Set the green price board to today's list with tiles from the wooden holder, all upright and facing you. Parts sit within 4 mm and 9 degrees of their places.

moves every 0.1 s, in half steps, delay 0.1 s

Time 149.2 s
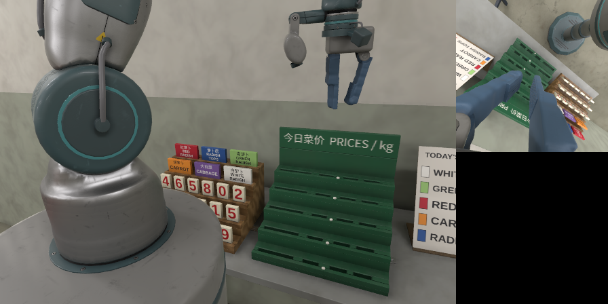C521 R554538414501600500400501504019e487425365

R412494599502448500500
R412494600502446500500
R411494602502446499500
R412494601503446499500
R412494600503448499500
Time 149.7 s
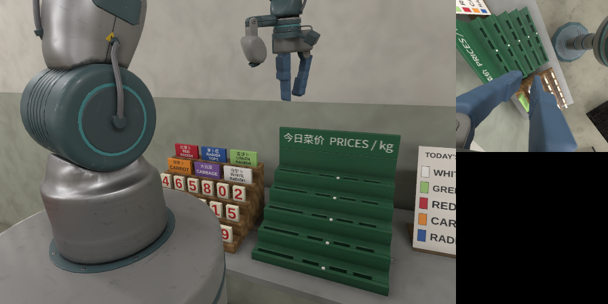C521 R533537439503600501409503458019e479425373

R414494600503448499500
R414494601503448500500
R413496599503448500500
R421496591503452500500
R432496578503458500500
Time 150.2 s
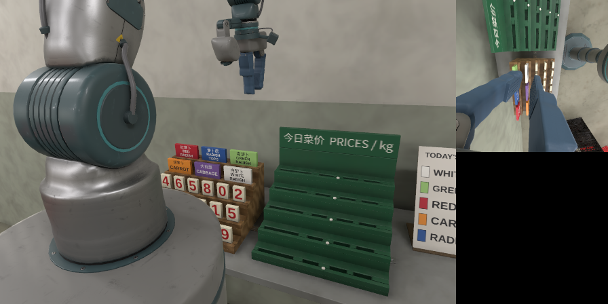C521 R509536467503600504440505420019e473429387

R452494557503470501500
R469496534502480499500
R485496515
R495498503
R500498500503500501500
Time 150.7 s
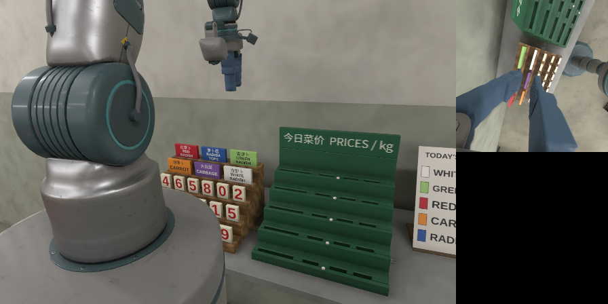C521 R500536478503600505457506410019e471432392

hold
hold
R500498496
R500506496e503512505
R501516497e503524505
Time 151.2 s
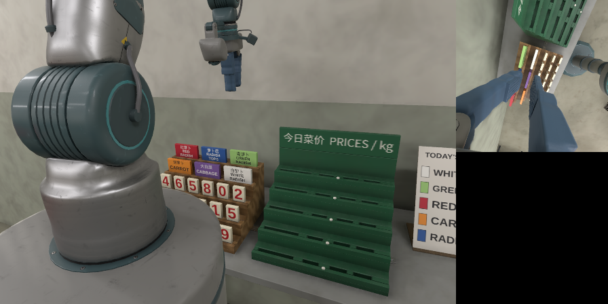C521 R500536478503600506457506410019e471432391

R499530498e503536505
R499536498e503544505
R498546496e503548505
R500554496e504552509
R501552497e504550509
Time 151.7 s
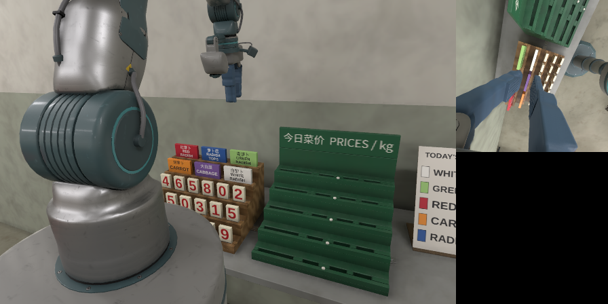C521 R500547478503600506457506410019e471442392

R499546498e503548507
R499538498e502546504
R498538496e502548504
R500540496e502548504
R501544497e503548505
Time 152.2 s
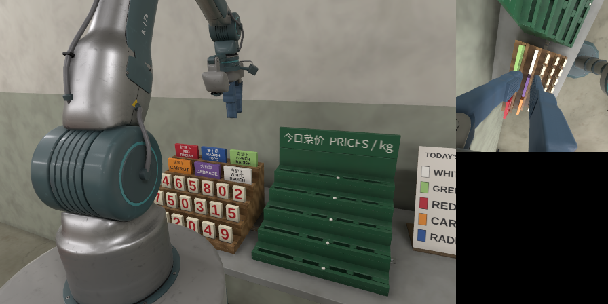C521 R500558478503600506457506410019e471451392

R499542498e503548505
R499542498e503548505
R499540498e502548504
R501542497e503548505
R499544498e503548505
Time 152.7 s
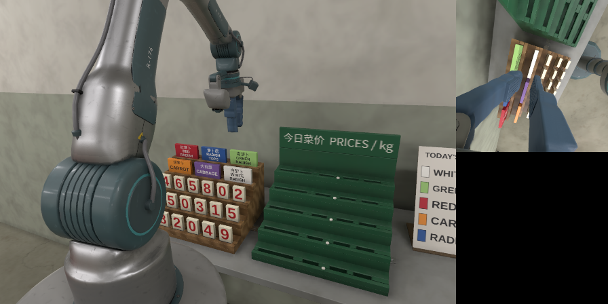C521 R500569478503600506457506410019e471462392

R498544496e503548505
R498542496e503548505
R501540497e502548504
R501540497e503548505
R499542498e503548505
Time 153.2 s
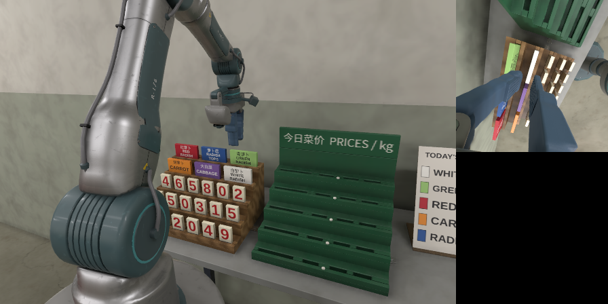C521 R500581478503600506457506410019e471474392

R499542498e503548505
R499542498e503548505
R501540497e502548504
R499534498e501546502
R499524498e500540500
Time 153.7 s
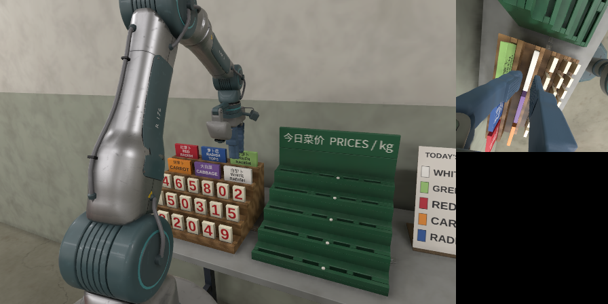C521 R500592478503600506457506410019e471485392

R499512498e501524502
hold
hold
hold
hold
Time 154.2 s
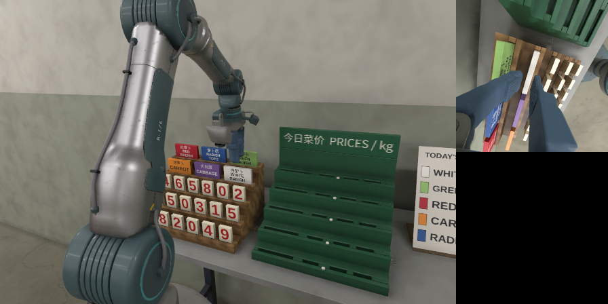C521 R500594478503600506457506410019e471490391

hold
R501504493
R501510488501500502500
R502518490
R500528496
R500542500
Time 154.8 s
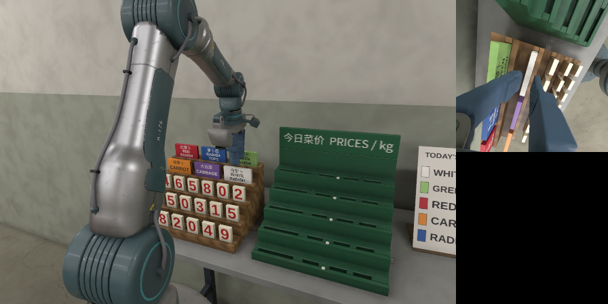C521 R500596477502600506457506410019e472490391

R501550502
R501542502
R500530500500500500500
R499512498
R501504497
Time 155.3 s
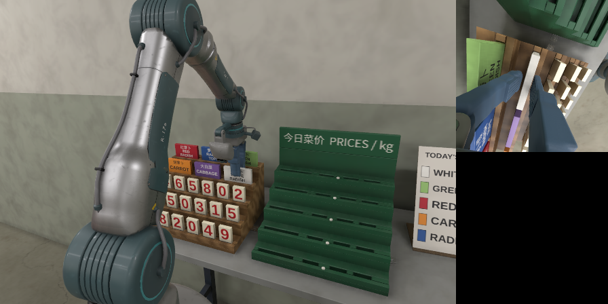C521 R500607477502600506457506410019e473493396

hold
hold
R499498498
hold
hold
R498496496
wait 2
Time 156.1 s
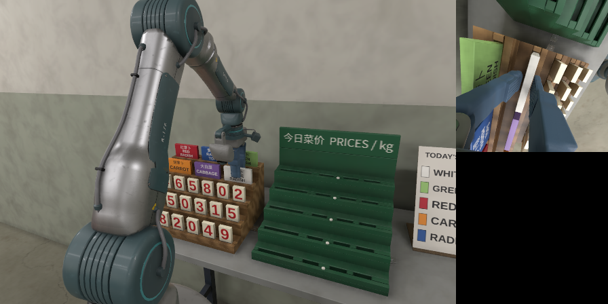C521 R500608477502600506457506410019e473493396

hold
R501498497500500500481
hold
hold
hold
hold
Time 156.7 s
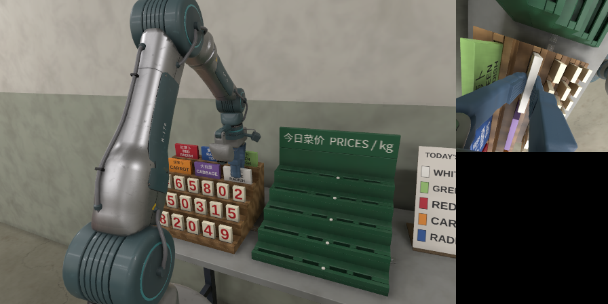C521 R500607477502600506457506410011e473493396

hold
R498492496
R497474495
R499450494
R503422492
R512406492502500499500
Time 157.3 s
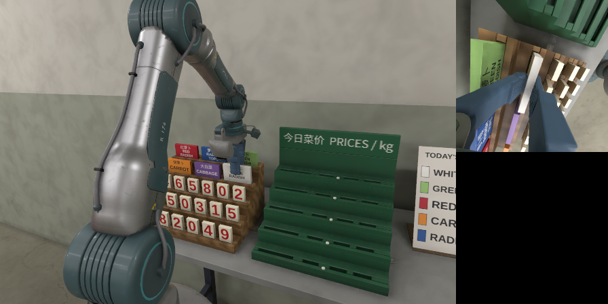C521 R500603477502600505457506410011e473492394

R538410487504500498500
R567424482504500498500
R595444477504500498500
R614458475505500497500
R625468475505500496500
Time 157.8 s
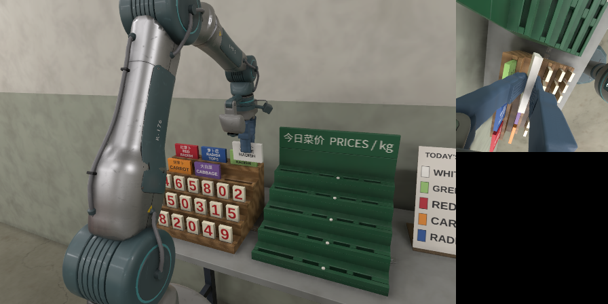C521 R512583474503600508458509410011e474488386

R625476475505500496500
R612492479
R594512485505500496500
R567536493
R540552501503502497500
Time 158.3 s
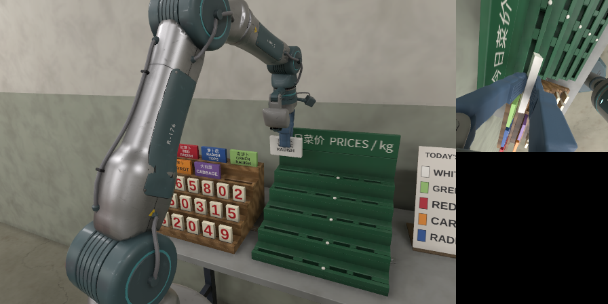C521 R541580469504599512458513410011e486491385

R517554503
R504540505
R498520501
hold
hold
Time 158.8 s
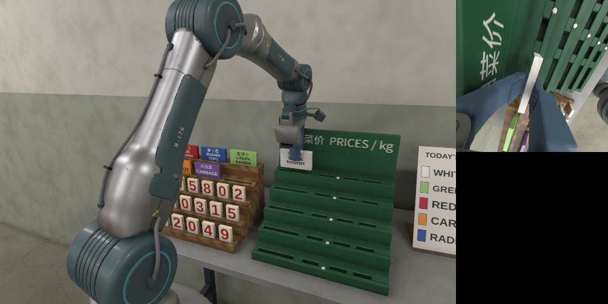C521 R547591469506599513457514411011e490494389

R497496499
hold
hold
R498506501
R498514501502498499500
R496522502
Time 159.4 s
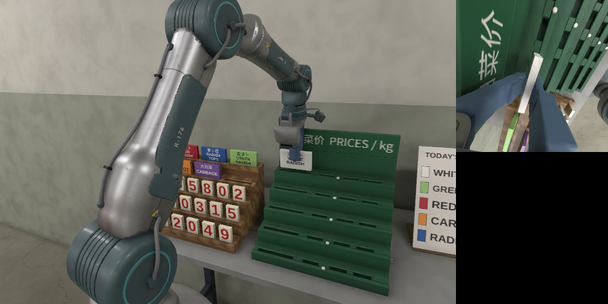C521 R547592469506599513457514411011e490494389

R498520501
R498518501
R499514498
hold
R498500496
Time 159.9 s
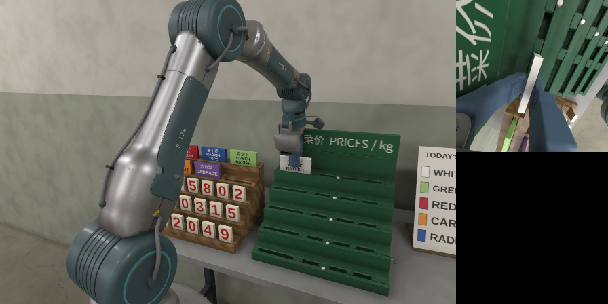C521 R547597470506599514458515411011e491495390

hold
R498498496498500501500
hold
hold
R496498497500500500510
R496498497500500500509
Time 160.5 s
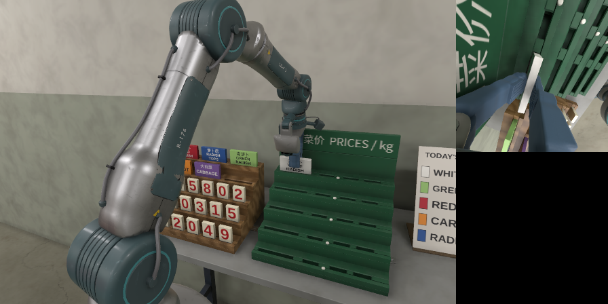C521 R547598470506599514458515411011e491495390

hold
hold
R500490500502500499500
R500474504505500496500
R499458503506500495500
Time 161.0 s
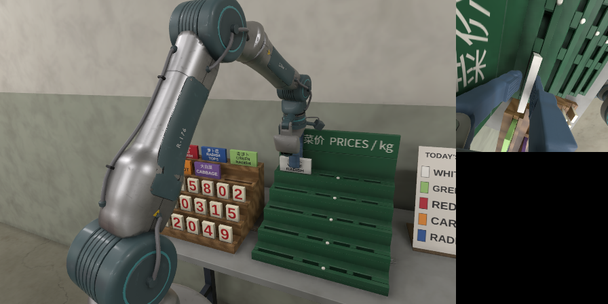C521 R548597470506599515458516411020e491495390

R492448497
R479450488
R458456486
R427478485498500501500
R398504486496500502500
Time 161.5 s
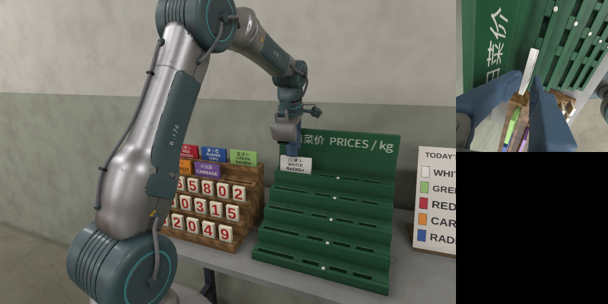C521 R544587469508598517458519411020e486490385

R381528485495500503500
R374540486494500505500
R374544486494500505500
R374544486494500505500
R374544486495500503500
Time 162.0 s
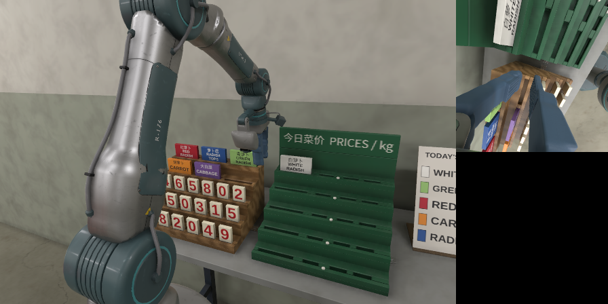C521 R512594465506599512458514410020e472485381

R373544484495500504500
R373546485494500505500
R376546486494500505500
R386550488495498504500
R403552491495498504500
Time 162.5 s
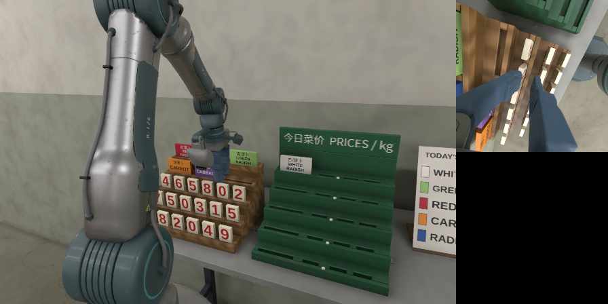C521 R484605462504600507457509410020e464484382

R429548494
R459542497
R484526499
R497512497
hold
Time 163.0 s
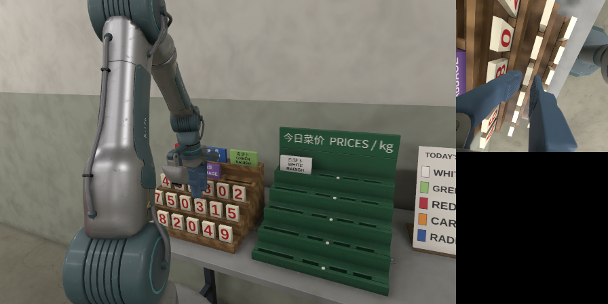C521 R468617461503600505458506410020e460487388

hold
hold
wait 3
R503496497
hold
hold
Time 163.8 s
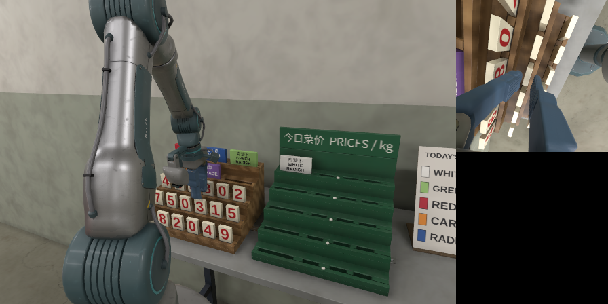C521 R468617461502600505458506410020e460487388

hold
R502512499
R502526499
R503540501
R501540502
R500534500
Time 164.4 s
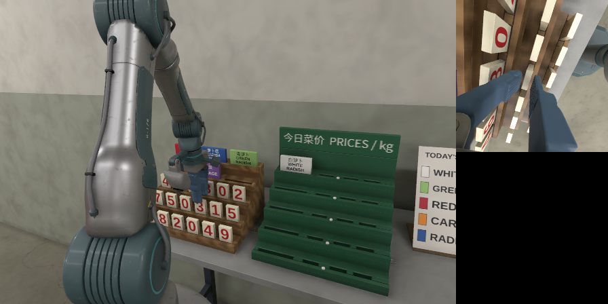C521 R469623461502600505458506410020e461490393

R499522498
R501510497
hold
hold
hold
